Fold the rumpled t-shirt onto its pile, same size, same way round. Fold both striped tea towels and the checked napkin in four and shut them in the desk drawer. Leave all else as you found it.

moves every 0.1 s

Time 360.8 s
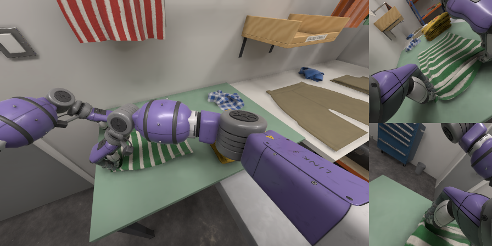C545 R435606297500600500404500473000t512541624i521548625m501550626r487547622e530554292 L420608339502600501407502464000t515459624i522448626m505456622r487453622e388552261 E500545

L500503500i497523489
R500497501 L500500500
R501494501e501492503 L500495500
R501489501e503491503 L501488500500500501500
R501486500e502491503 L501482501
R502484500 L501479501500500501500
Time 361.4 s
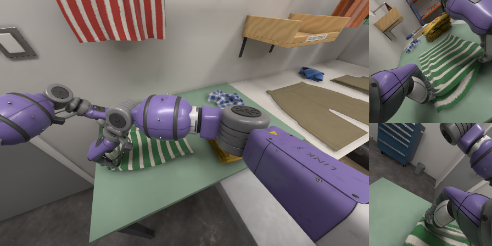C545 R435602297500600500404500473000t512541624i521548625m501550626r487547622e530551292 L420604339501600501407501464000t515459624i521447626m505456622r487453622e388550261 E500545

R502485500 L501480500499500501500
R501488500 L502483500
R501491500 L501489500
L500494500
hold
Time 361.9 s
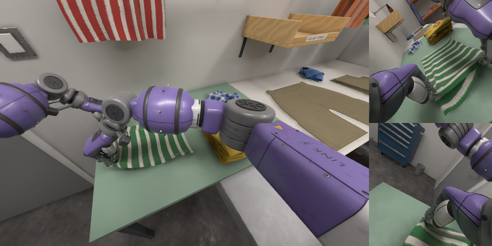C545 R436596297500600500404500473000t512541624i521548625m501550626r487547622e531548293 L421596339500600500407500464000t515459624i521447626m505456622r487453622e387548261 E500545

R500500500
hold
hold
hold
R499503500 L500503500
R499507500 L500507501
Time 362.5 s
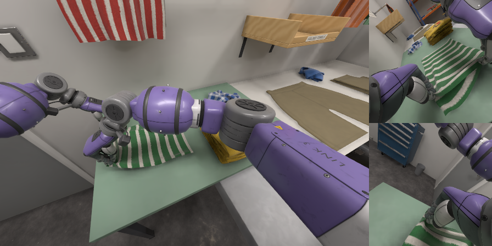C545 R436596297500600500404500473000t512541624i521548625m501550626r487547622e531548293 L421596339500600500407500464000t515459624i521447626m505456622r487453622e387548261 E500545

R499511500 L500512501500500499500
R499514500 L500515500501500499500
R498515499 L499516500501500498500
R498514499 L499516500
R499512500 L500513500
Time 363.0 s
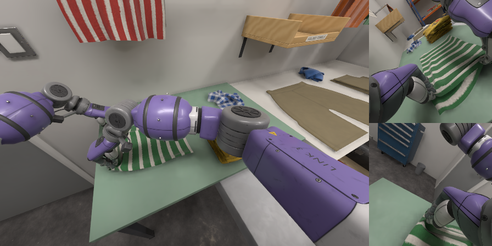C545 R435603297500600500404500473000t512541624i521548625m501550626r487547622e530552292 L421604339503600501407503464000t515459624i521447626m505456622r487453622e388551261 E500545

R499509500 L500510500501500499500
hold
L500502500500500500500
hold
hold
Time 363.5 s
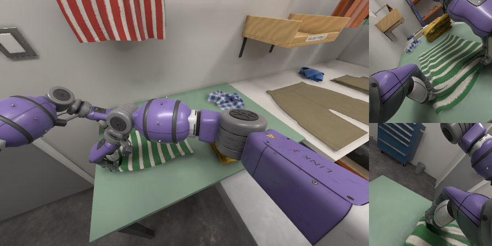C545 R435605297500600500404500473000t512541624i521548625m501550626r487547622e529553292 L421607339503600501407503464000t515459624i521447626m505456622r487453622e389553261 E500545

hold
hold
L499500500t505466482m499504498
L497500499t503477488i498515493m499498500r500495501
L496500499t501498497i499496499m499488502r500489500
L497500499t501515500i500492498m500479503r499481500
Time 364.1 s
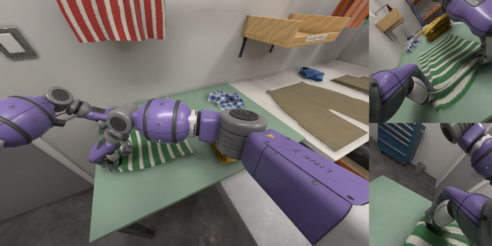C545 R435605297500600500404500473000t512541624i521548625m501550626r487547622e530553292 L420607339503600501407503464000t514458623i520444626m504451622r487446622e388552261 E500545

L497500499t501518501i501486499m499484503r500486500
L497500499t500519501i501485499m500483502r501491499
L497500499t500508500i500488499m500488501r501495500
L497500499t500501500i500496500m501494501
L497500498i500502501m500500501
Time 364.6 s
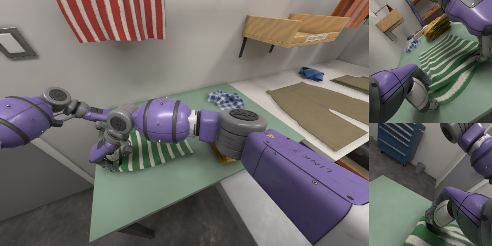C545 R435605297500600500404500473000t512541624i521548625m501550626r487547622e530553292 L418606339503600501407503464032t515476624i521428625m504430625r488432622e388552260 E500545

L497500498i500504501m500502500r500499500
Li500504501
Li500502500
hold
hold
L501505500501500498500
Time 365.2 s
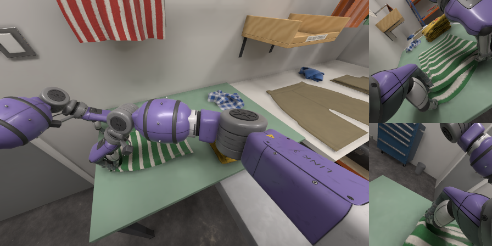C545 R435605297500600500404500473000t512541624i521548625m501550626r487547622e530553292 L417606338503600501407503464028t515475624i521432626m504432625r488431622e388552259 E500545

L503509499501500497500e500502499
L502507499
Li499501500
Lm500499501
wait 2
L502504500500500499500t501498500i500504499m500502500r500503500
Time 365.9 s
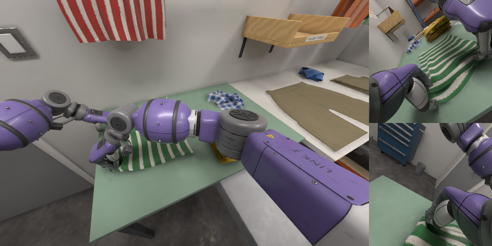C545 R435606297500600500404500473000t512541624i521548625m501550626r487547622e529554292 L418608338506600502407506464028t514476624i521432626m504432625r488431622e387552259 E500545

L503504501501500498500t501496500i500506499m500505500r500505500
L504505501i500506500r500505500
L504505501501500498500m500504500r500505500
L504505501500500497500t500495500i500504500m500505500r500505500
L503505501501501496500i500506500r500505500
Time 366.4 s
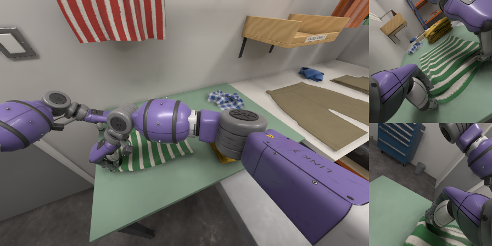C545 R435605297500600500404500473000t512541624i521548625m501550626r487547622e529554292 L420608339509600504407510464019t515473624i521439625m504440625r488439622e388553259 E500545

L503505501501501496500t500495500m500504500r500506500
L504505501501500496500t500495500i500505500m500505500r500506500
L504506501501500496500t500495500i500506499r500506500
L504506501501500496500t500495500i500506500m500504500r500506500
L503506500501500497500t500495500i500505500m500505500r500506500
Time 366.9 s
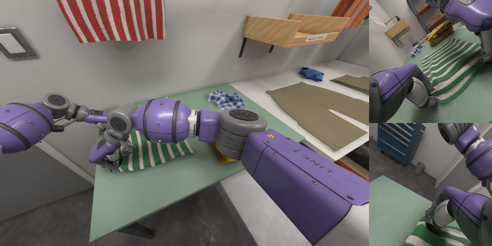C545 R435605297500600500404500473000t512541624i521548625m501550626r487547622e529554292 L421608339515599506408516464007t515468624i521446626m504446625r488447622e388554259 E500545

L503506500t500495500i500506499r500506500
Lt501495500i500506498m500505500
Lt501495500m500505500
Lt501492498i499505498m500501499
Lt503478492i498512495m501504497
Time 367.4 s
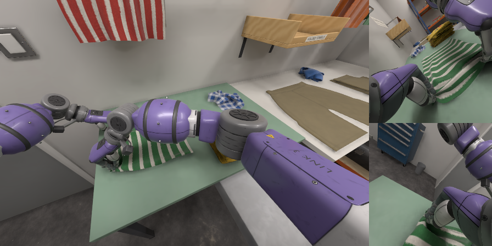C545 R435605297500600500404500473000t512541624i521548625m501550626r487547622e529554292 L421608339516599507408517464000t514464625i521450625m504451625r488453622e388555259 E500545

Lt505467484i498520491m501508495
Lt505464482i498523489m501510495
hold
hold
hold
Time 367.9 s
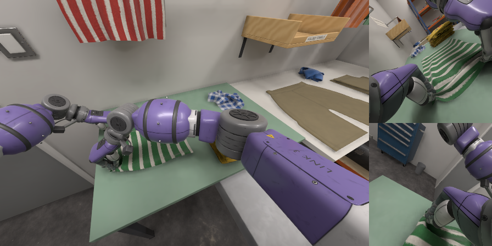C545 R435605297500600500404500473000t512541624i521548625m501550626r487547622e529553292 L421608339516598507408517464000t514461624i521450626m504457622r488453622e388555259 E500545

hold
R501498500 L501500500499501501500
R501494501 L501495500498501503500
R501489501 L501488501498500505500t505467483m501504498
R501486500 L501482500498499507500
R502485500 L502479500497500507500
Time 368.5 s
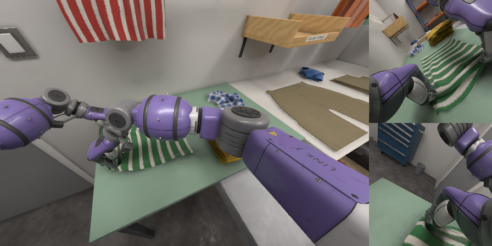C545 R435601297500600500404500473000t512541624i521548625m501550626r487547622e530552292 L422604339509599504407510464000t515460624i522450626m504458622r488453622e387552259 E500545

R502486501 L501479500497500507500
R501488501 L501483501498500506500
R501491500 L500488500498500505500
L501494500
hold
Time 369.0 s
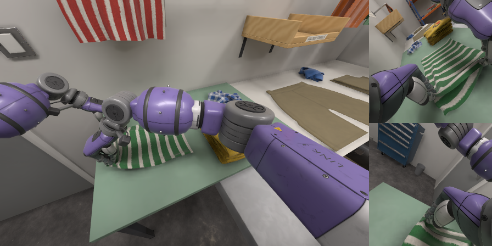C545 R436596297500600500404500473000t512541624i521548625m501550626r487547622e531549293 L422596339500600500407500464000t515460624i522449626m504458622r488453622e387548261 E500545

hold
R500500500
R500500500
R499503500e500498500 L498503500
R498507500 L497507499
R497512500 L495512498
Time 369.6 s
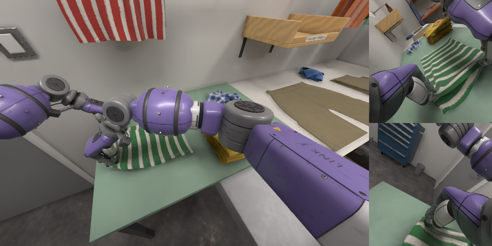C545 R436598297500600500404500473000t512541624i521548625m501550626r487547622e531549293 L421598339500600500407500464000t515460624i522449626m504458622r488453622e387549261 E500545

R496515499 L493515498
R496516499 L492517498
R496516499 L493516498
R497514499 L495514498
R498509500 L496510498e499500499
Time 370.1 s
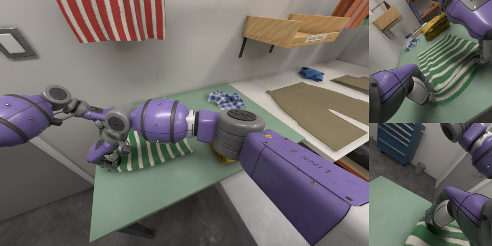C545 R434606297500600500404500473000t512541624i521548625m501550626r487547622e528553291 L418606338500600500407500464000t515460624i522449626m504458622r488453622e388551260 E500545

R499505500 L497505499
hold
R500501500 L500500500
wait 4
R498500500 L498500499
R496500499t506527487i498485493m503493496r500503500 L496500499t504474487i497518491m500500499r500497500
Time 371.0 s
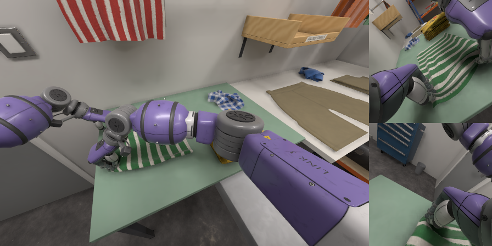C545 R433607297500600500404500473000t512541624i521548625m502550626r487547622e528554291 L417607338500600500407500464000t515460624i522449626m504458622r488453622e387551260 E500545

R495500498t504508496i500501499m502504498r500508500 L495500498t502492496i499500499m499488502r499490500
R495501498t503489500i500517501m501513500r499517500 L495500498t500511500i499486500m499479503r499478502
R495500499t503484501i499516500m501514500r500519501 L496500498t500517501i499487499m499476504r500485500
R495500499t504480502i499520500m502516500r501513500 L496500499t501521502i499483499m501482502r501492499
R495500499t502488501i499516499m502513499r501507500 L496500498t500511501i499490499r501495498
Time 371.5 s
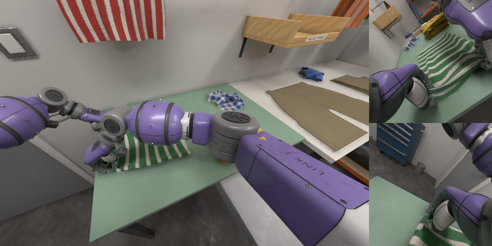C545 R431607296500600500404500473021t515528624i521563625m504565625r487567622e525554290 L414607337500600500407500464023t515473624i521435625m503434626r487435622e387551259 E500545

R495500499t501493500i499513499m502510499 L495500498t500503501i499494500m501495500
R495500499t500499500 L495500498t500499500m500499500r500496500
R496500499t499505500i500505500m500504500 L496500498
R498500499t500515498i501495500m499497500 L497501499
Rt502526493i501486499m499492499 Li500501500
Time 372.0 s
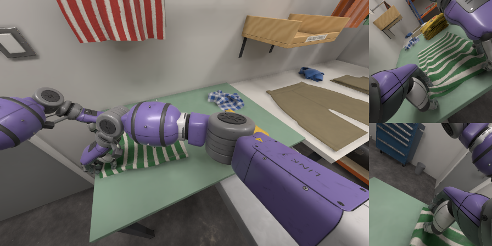C545 R429607296500600500404500473036t515525624i520577624m505576624r487569622e523554289 L412607336500600500407500464031t515476624i520429625m504430625r488431621e386551258 E500545

Rt504533486i500479496m499488497 L500500500i501502500m500501500
Rt499489502i500502501m499499501
Rt498484506i500506502m500503502r500499500 Li500502500
Rt498475508i500507503m500503503r500500499
Rm500500501
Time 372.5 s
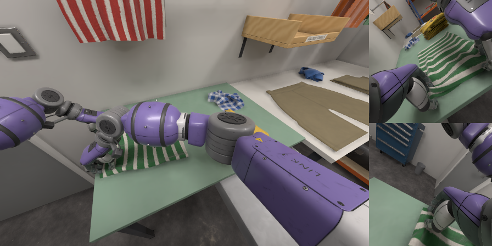C545 R429607295500600500404500473022t515533623i521569625m504570625r487569622e523554289 L412607336500600500407500464030t515475624i521431625m504431625r488431621e386551258 E500545

Rr500501500
R499499500t500495500i500502500m500502500r500503500 L499499500t500505500i500495500m500494500r500495500
R497496499t500491500i500508500m500508500r500508500 L497496499t500510500i500488500m500487500r500489500
R495492498t500489500i500511500m500511500r500511500 L496492498t500510500i500487499m500486499
R495487498t500491500 L496487498t500507500i500493500m500493500
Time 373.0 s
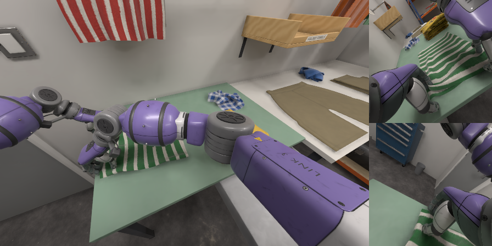C545 R427605295500600500404500473043t515518625i521576626m504576626r487576621e522553289 L411605335500600500407500464048t515483624i521421625m504420625r488422622e385550257 E500545

R497483499 L497483499i500499500m500499500
R499481500e501487504 L499481500r500499500
R501482500 L500482500
R503482501 L501482500
R504483501 L501483500
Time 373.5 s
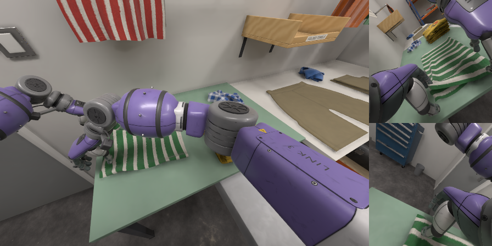C545 R427595295500600500404500473052t515514625i521580626m504581626r487581621e522547291 L411596335500600500407500464052t515487624i521419625m504419625r488419621e384547257 E500545

R504487502 L501487500
R503491501 L501491501
hold
L500499500i500501500
hold
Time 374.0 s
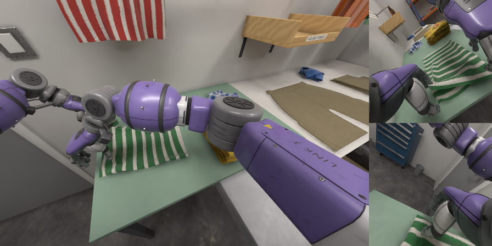C545 R428591295500600500404500473052t515514625i521580626m504581626r487581621e523546292 L411592335500600500407500464052t515487624i521419625m504419625r488419621e384545257 E500545

hold
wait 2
R504499502t500496500i500504500m500503500r500504500 L499502500t500505500i500496500m500496500r500495500
R509499504t500491500i500509500m500509500r500509500 L498504499t500510500i500489500m500490500r500490500
R515498506t500486500i500514500m500514500r500514500 L497507498t500515500i500481499m500485500r500485500
R518498506t500488500i500512500m500512500r500512500 L496508498t500517500i500481499m500483500r500484500
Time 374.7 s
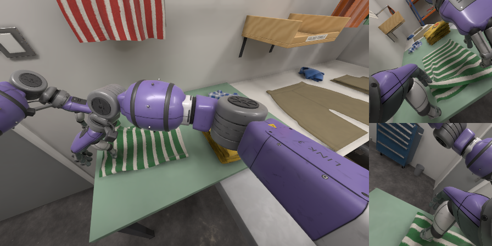C545 R432591297500600500404500473068t515506625i521589626m504589626r487589622e527546293 L410593335500600500407500464071t515495624i521409625m504410625r488410622e384546256 E500545

R520498507e520492506 L495508498t500517499i500485499m500483500r500486500
R520499507e519486507 L495508497m500489500
R521498508 L495509497r500494500
R520499507 L496508497r500496500
R520499508 L496507498e499498498
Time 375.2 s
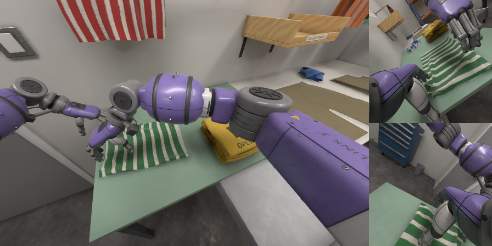C545 R443590301500600500404500474083t515498625i521596626m504596626r487596622e537542296 L408598333500600500407500464096t515512623i521394624m504394625r487394622e383547255 E500545

R521501507 L496508498
R520501507500499500500 L495508498
R520501507 L495508497
R521501507500499500500 L496507498
R521501507500499500500 L496507498
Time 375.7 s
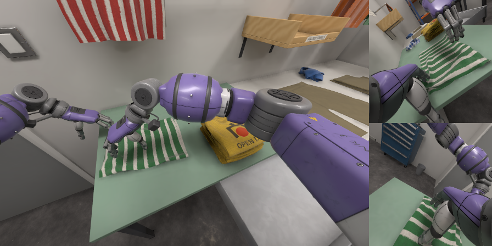C545 R453591304500600500404500473083t515498625i521596626m504596626r487596622e547544296 L405602332500600500407500464096t515512623i521394624m504394625r487393622e383548254 E500545

R521502507500498500500 L496507498
R519502506 L496506498
R516502505 L497506499
R511501504 L498504499
R506501502
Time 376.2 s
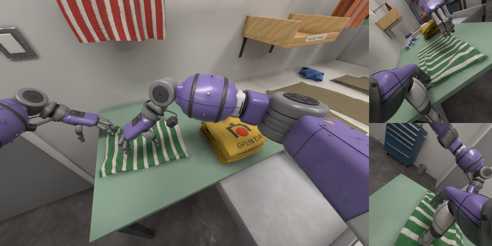C545 R463592307500600500404500471083t515498625i521596626m504596626r487596622e555545295 L404605331500600500407500464096t515512623i521394624m504394625r487393622e383549254 E500545

R502500501
Re500496501 L500500500
hold
hold
hold
hold
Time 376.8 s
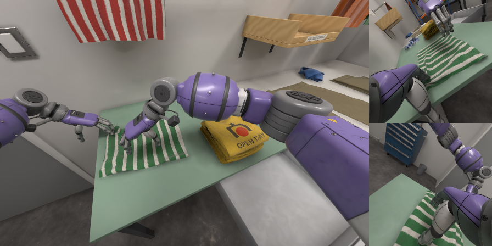C545 R463591308500600500404500471083t515498625i521596626m504596626r487596622e556544295 L404605331500600500407500464096t515512623i521394624m504394625r487393622e383549253 E500545

hold
Li499500500m500509500r500504501
Li497500500m500539491r500525499
Li495500500m501558468r501558480
Li495501500m502549452r502560455
Lm502524460r503538448
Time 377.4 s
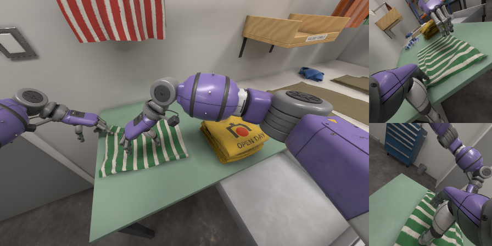C545 R463592308500600500404500471083t515498625i521596626m504596626r487596622e555544295 L404605331500600500407500464072t515512623i516395624m505454587r489456591e383549253 E500545

Lm501506479r502511463
Lm501501493
hold
Lm500500499
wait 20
L500492500t500493502i500502501
